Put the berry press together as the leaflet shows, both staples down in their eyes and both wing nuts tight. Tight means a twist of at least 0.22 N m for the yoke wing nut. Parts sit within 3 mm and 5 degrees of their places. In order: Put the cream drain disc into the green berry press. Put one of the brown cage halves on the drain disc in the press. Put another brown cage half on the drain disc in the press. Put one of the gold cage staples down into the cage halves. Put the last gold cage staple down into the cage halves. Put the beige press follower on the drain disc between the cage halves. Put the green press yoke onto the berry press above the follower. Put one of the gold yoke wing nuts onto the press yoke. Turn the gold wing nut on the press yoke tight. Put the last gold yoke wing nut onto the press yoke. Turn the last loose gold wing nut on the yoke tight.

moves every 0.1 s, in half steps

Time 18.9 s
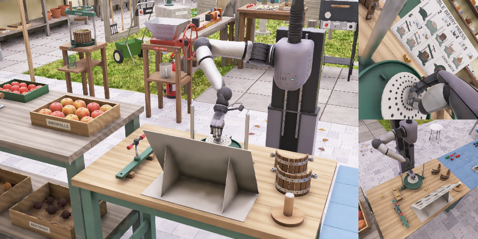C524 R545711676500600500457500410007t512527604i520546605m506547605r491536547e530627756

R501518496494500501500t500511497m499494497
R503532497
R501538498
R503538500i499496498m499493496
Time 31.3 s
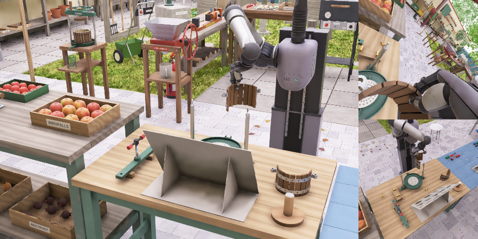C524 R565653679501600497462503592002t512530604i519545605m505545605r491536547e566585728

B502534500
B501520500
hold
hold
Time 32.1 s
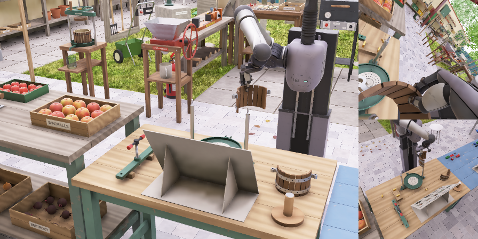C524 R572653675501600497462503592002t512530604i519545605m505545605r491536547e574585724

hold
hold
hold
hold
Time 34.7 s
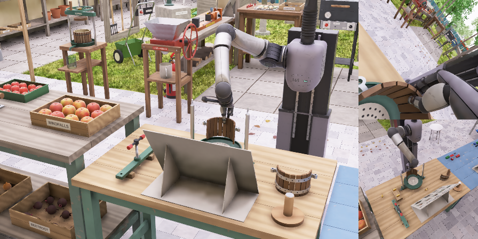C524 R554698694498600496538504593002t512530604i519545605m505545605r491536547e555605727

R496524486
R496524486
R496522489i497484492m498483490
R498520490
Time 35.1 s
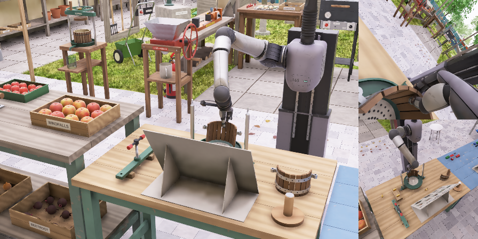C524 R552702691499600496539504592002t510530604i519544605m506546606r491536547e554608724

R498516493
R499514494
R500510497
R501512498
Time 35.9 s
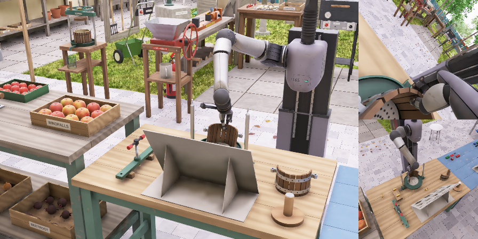C524 R552704690498600496539505592002t509530603i522543604m505546605r491536547e554610723

hold
Rt508533481
hold
hold
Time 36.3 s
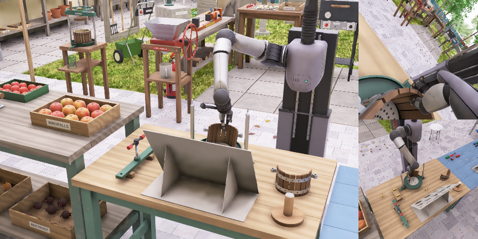C524 R552704690499600496539505592002t509530603i523542604m505546605r491536547e554610723

hold
hold
Rt509533482i494488494
hold
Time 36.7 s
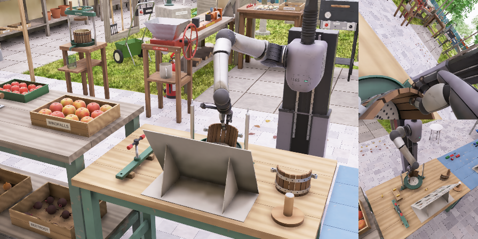C524 R552704690499600496539505592002t509530603i521543604m505546605r491536547e554610723

Rt509534481i495486493
Ri498483491
hold
R500502500
R500500500
R500496503
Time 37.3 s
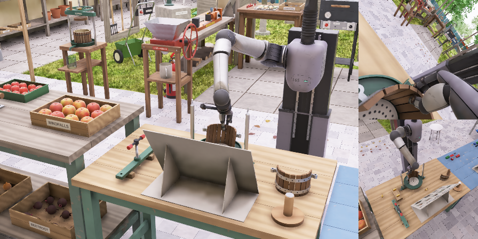C524 R552705690499600496539505592002t511530603i520544605m505546605r491536547e554610722

R500494503
R502492504
R503492505
hold
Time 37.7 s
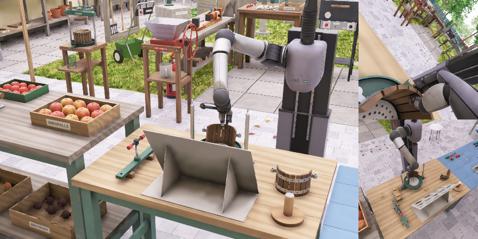C524 R552705691499600496539504592002t511530604i520544605m505546605r491536547e554610723

hold
Rt509534481m499481488
hold
hold
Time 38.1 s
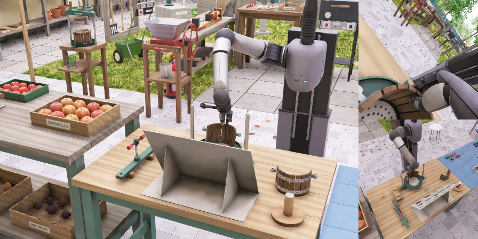C524 R552704691499600496539504592002t512530604i520544605m505546605r491536547e554610723

R503496500500504500500
R503494500501508498500
R503490500502514494500
R503486500502520491500
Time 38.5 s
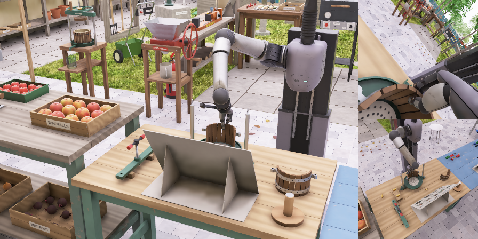C524 R552704691500600496541503591002t512530604i520544605m505545605r491536547e554610724

R503484500503526490500
R504482498502530488500
R504482498503530487500
R503480497501530486500
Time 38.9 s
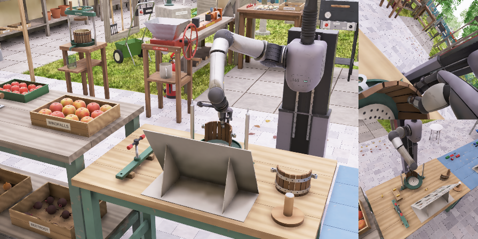C524 R553702691504600497552500585002t513529604i520545605m505544605r491536547e552611726

R504480498501530486500m499485491
R504482498500528487500e483518527
R503486500500524490500e484518526
R503488500501516493500
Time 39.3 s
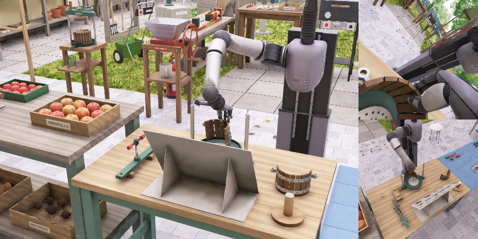C524 R553699691512599497565495575002t515529604i520545605m505543604r491536547e550613729

R503492500501510496500
Rt503535481
hold
hold
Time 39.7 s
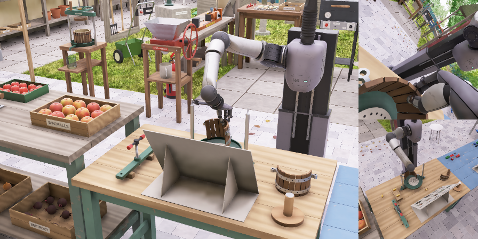C524 R553699690514599497568493573002t515529604i520545605m505543604r491536547e550614730

hold
R502498501499496502500
R503498503497492503500
R502496504498486506500
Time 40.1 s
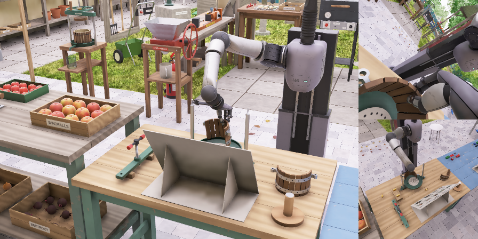C524 R553699691513599497567494574002t515529604i520545605m505543605r491536547e550614730

R503496505496480507500
R505496507498474509500
R505496507497470510500
R504498508497468510500t502535480
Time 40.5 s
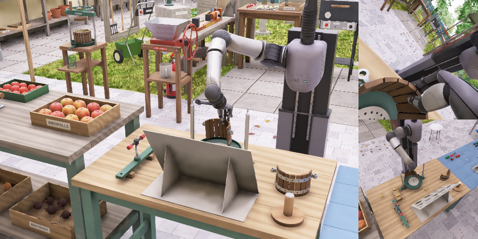C524 R554699691509600497557497582002t515529604i520545605m505543605r491536547e550612730

R504498508494466511500
R504498508494466511500
R504496508494466511500
R504496508495468509500
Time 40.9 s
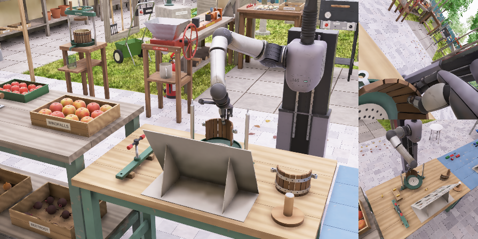C524 R553699693505600495542503591002t514529604i520545605m505543605r491536547e551610730

R504496508495470509500
R502496507495476506500
R503498505496482505500
hold
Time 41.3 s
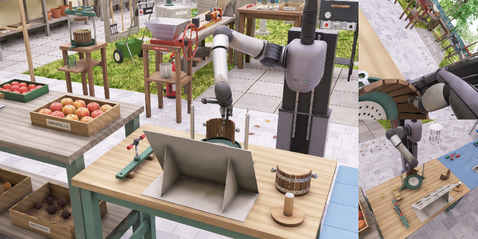C524 R553699694503600493530506595002t514529604i520545605m505543605r491536547e552608730

R502496501499494502500
R503496500
hold
hold
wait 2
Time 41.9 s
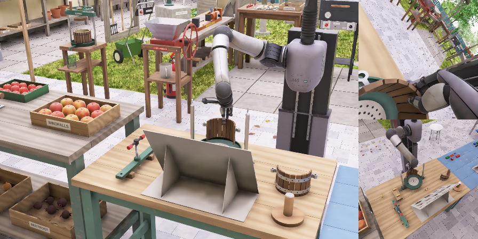C524 R554699693502600493528506596002t514529604i520545605m505544605r491536547e552608730

R501502498500502500500
R501506496500504500500
R499514492500506500500
R497518487500508500500
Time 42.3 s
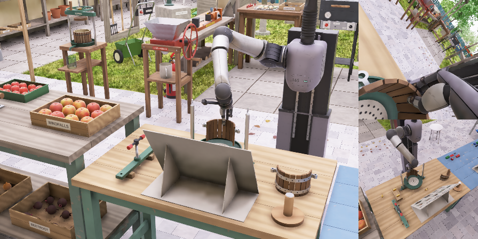C524 R553700693502600493529506595002t514529604i520545605m505544605r491536547e552609730

R496522486
R497522487
R498520490t502534480
R499518494
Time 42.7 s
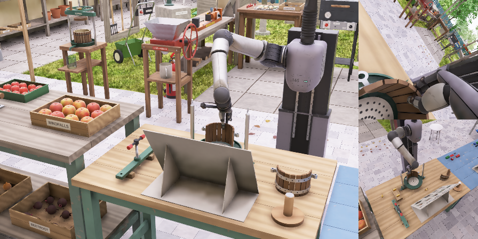C524 R553704691502600493532505595002t513529604i520545605m505544605r491536547e552611727

R500514497
R501510498
hold
hold
hold
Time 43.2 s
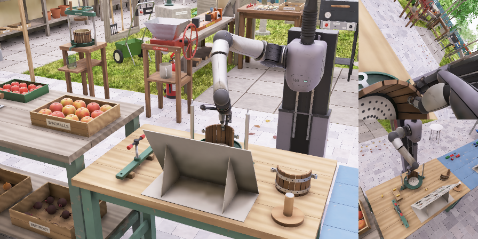C524 R552705691502600493532506595002t513529604i520545605m505544605r491536547e552612725

hold
R502498501
R503494503
R503492505
R503490505
R503490505
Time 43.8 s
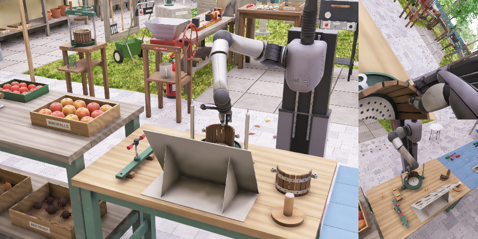C524 R553705691502600493532506595002t513529604i520545605m505544605r491536547e552612726

hold
hold
Rt503534481i496484492
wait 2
R501498498498504499500
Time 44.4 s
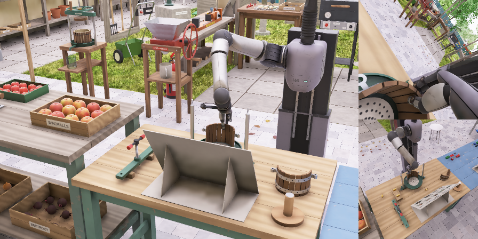C524 R553704691502600493532506595002t513529604i520545605m505544605r491536547e552612727

R501498496498508499500
R501500496500510497500
R499502494500510497500
R500504497
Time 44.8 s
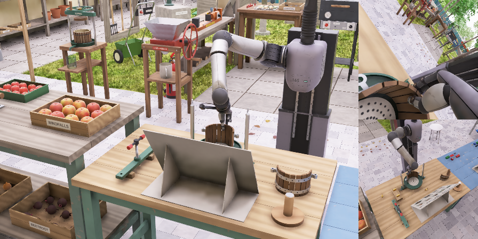C524 R552705691504600493537505593002t513529604i520545605m505544605r491536547e552612727

R501506498
hold
hold
hold
Rt501527488i497488494m499489493
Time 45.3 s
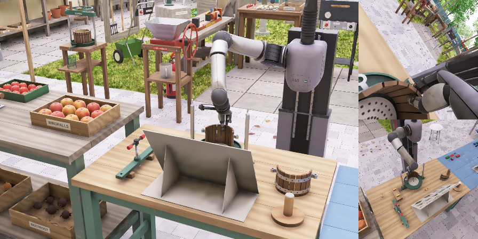C524 R552705691504600493538505593002t513529604i520545605m505544605r491536547e551613726

Rt500510497i499496498m500496498
R503498500t500499500i500501500m501501500
Rt501498499i500502500m502502500
R502496501t500498499i500503500m501503500
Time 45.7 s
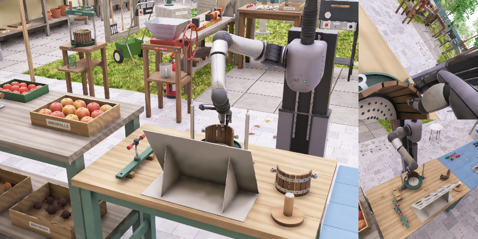C524 R552705691504600493538505593007t513526604i520546605m505546605r491536547e551613726

R500492500t500497500i500504500m500504500
R502478501t500491500i500511500m500512500r500499504
R502460501t500494500r500498505
R505432497502492501500t500497500r500498506
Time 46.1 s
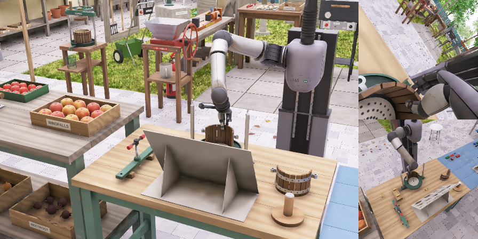C524 R552703691504600493537505593023t513520604i520556605m505556605r491535550e551612727

R510408485502480501500r500499504
R522388464502458501500r500500503
R534376443502438501500r500500502
R543370426502424501500
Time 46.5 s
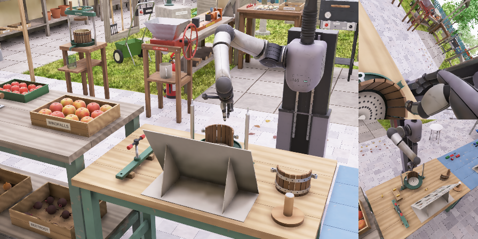C524 R554691688504600493526505596026t513520604i520558605m505558605r491534554e555605728

R549368419503418503500
R551370415503414503500
R553374414502414504500
R555384408500414503500
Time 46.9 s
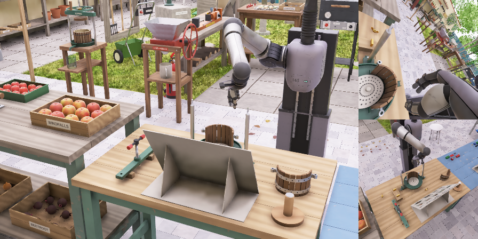C524 R560671676505600497484504599026t513520604i520558605m505558605r491534555e564597721

R559398401500414503500e574462447
R565416393500412503500e588464440
R568434385500412503500e592474436
R575454378500412503500
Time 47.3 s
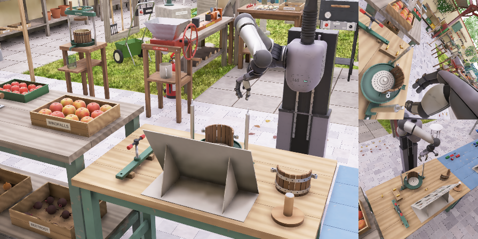C524 R570655659505600499438504578026t513520604i520558605m505558605r491534555e576591712

R578470370500412503500
R580492369500412503500
R577512369497412503500
R573534376497412503500
